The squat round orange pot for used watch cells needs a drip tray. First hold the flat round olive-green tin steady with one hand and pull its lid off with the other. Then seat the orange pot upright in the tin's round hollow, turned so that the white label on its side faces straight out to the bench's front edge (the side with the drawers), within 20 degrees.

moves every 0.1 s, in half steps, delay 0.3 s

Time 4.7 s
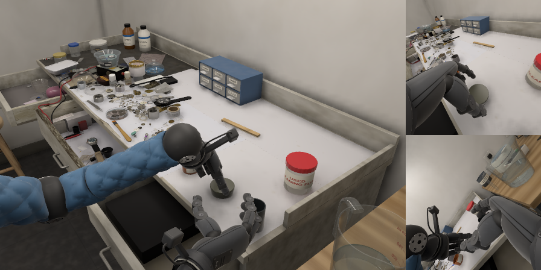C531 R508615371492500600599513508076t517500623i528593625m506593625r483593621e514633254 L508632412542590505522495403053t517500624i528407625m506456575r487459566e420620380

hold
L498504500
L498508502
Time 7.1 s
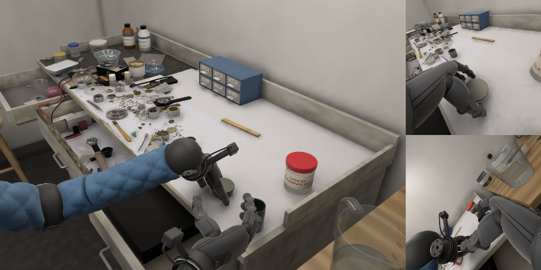C531 R508615371492500600599513508076t517500623i528593625m506593625r483593621e514633254 L509640413542590505522495403053t517501624i528407625m506456575r487459566e419623378

L496488500
L496490501
hold
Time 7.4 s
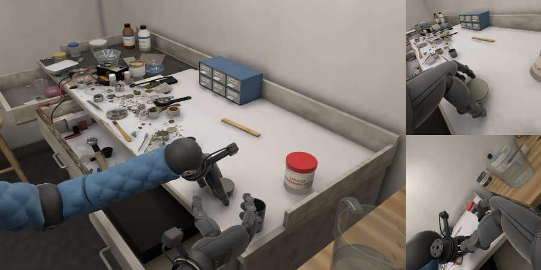C531 R508615371492500600599513508076t517500623i528593625m506593625r483593621e514633254 L508640413542590505522495403053t517501624i528407625m506456575r487459566e419623378

L498498500
hold
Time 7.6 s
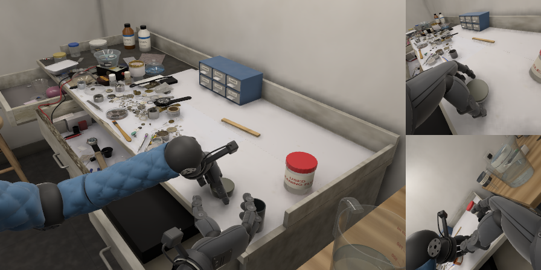C531 R508615371492500600599513508076t517500623i528593625m506593625r483593621e514633254 L508639413543590505522495403053t517501624i528407625m506456575r487459566e419623378

hold
L498498500
L500498500t500497500i500504500
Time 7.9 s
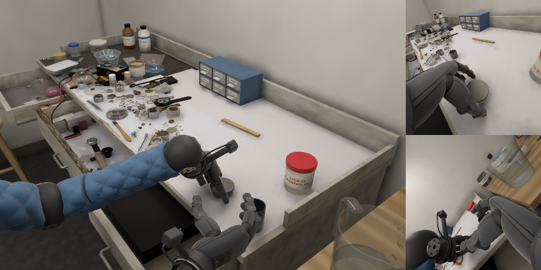C531 R508615371492500600599513508076t517500623i528593625m506593625r483593621e514633254 L508639413542590505522495403053t517501624i528407625m506456575r487459566e419623378

Lt500492500i499509500
Lt500488500i499513500
Lt500489500i499512500
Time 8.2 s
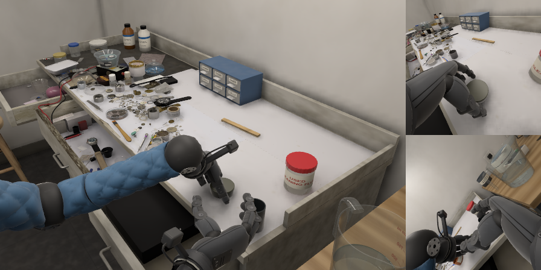C531 R508615371492500600599513508076t517500623i528593625m506593625r483593621e514633254 L509639413542590505522495403053t517501624i528407625m506456575r487459566e419622378

Lt500489500i500506500
Lt500498500
